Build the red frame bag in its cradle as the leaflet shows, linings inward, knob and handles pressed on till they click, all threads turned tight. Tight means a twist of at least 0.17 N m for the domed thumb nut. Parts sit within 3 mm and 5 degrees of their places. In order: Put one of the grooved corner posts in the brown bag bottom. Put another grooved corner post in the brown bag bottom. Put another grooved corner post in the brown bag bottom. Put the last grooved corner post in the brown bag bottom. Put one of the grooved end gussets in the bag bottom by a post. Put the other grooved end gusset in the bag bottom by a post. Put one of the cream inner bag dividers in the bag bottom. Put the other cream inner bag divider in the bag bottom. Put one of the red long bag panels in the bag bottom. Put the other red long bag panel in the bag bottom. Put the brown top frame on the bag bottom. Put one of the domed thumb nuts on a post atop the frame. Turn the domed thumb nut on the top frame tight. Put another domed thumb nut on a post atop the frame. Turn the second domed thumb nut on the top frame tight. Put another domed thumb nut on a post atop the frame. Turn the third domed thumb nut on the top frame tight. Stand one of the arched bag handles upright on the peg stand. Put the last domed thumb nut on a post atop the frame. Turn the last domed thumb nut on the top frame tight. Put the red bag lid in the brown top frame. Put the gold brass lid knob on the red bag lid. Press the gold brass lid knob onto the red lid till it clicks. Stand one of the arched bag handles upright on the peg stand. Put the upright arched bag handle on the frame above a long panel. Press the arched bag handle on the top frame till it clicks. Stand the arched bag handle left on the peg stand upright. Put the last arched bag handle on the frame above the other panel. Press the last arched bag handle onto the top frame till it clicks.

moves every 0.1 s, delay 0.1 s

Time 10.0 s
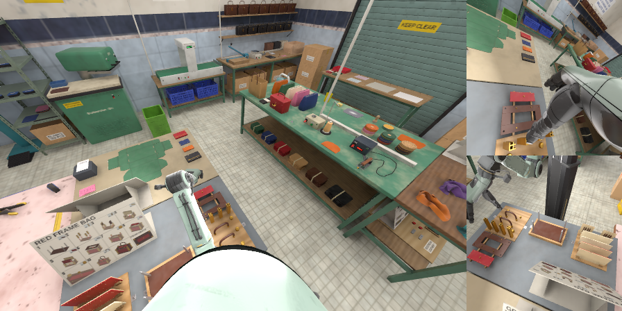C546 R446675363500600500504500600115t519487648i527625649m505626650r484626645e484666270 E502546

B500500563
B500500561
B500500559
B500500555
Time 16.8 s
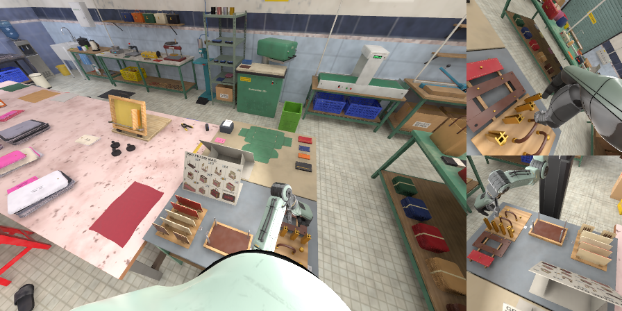C546 R584704326497598478599501489022t519527649i520585651m508552590r487549580e516667264 E523546

R543519479497517500500
R538522481497515500500
R525524487498510499500
R512523494499505499500
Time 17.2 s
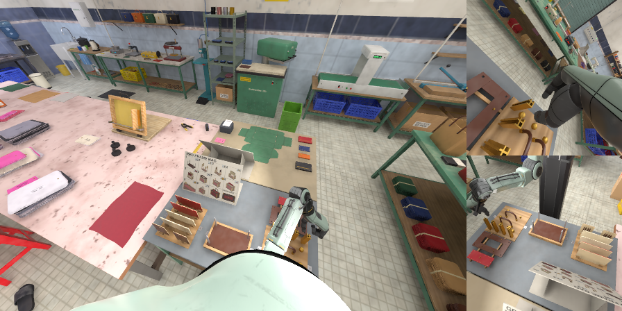C546 R599714318491597476594501467022t519528649i520585651m508552590r487549580e523665269 E523546

R503518499
R500513501
R500507500
hold
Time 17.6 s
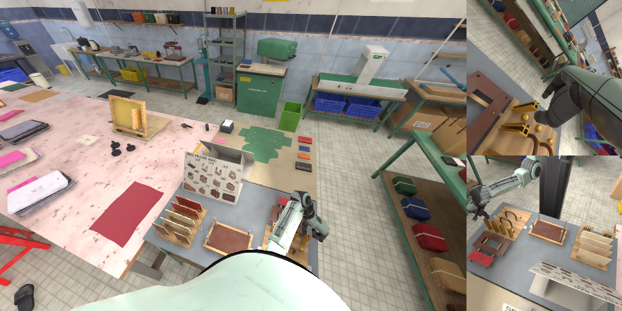C546 R601720318491596475594500466022t519528649i520585651m508552590r487549580e524664270 E523546

R500500500
hold
hold
hold
hold
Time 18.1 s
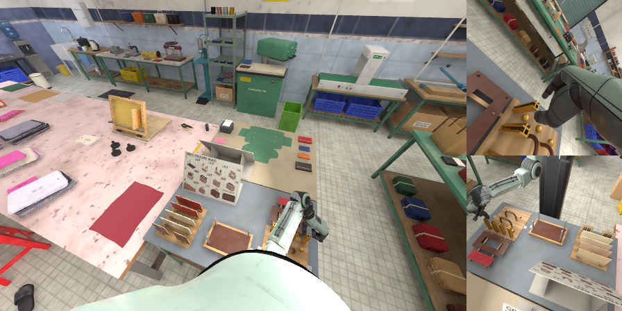C546 R601720318491597476594500466022t519528649i520585651m508552590r487549580e524664269 E523546

R500508500t500504500i500496500
R500516500t500507500i500493500
R500517500i500493500
R500513501t500506500i501492500
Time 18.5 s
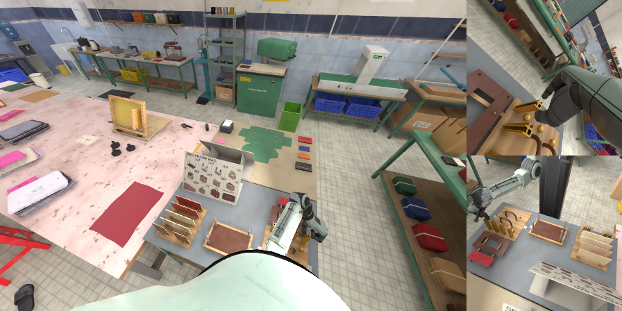C546 R600724318491597475594500466015t519532649i520580651m508552590r487549580e524664270 E523546

R500507500t500505500i501492500
Rt500504500i501492500
Rt500502500i500497500
Rt500506498i501493497m500500499r500500499
